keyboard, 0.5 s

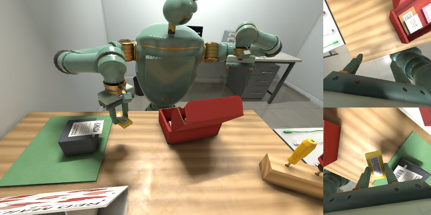R -136 364 421, 0 100 -1, -64 -1 -77, 38. L 373 297 638, 7 98 -20, -87 16 46, 80. Base. Camera 498, 3 59 81, 100 -5 0

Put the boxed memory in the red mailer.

R> d105 f4 w85 e29 x12
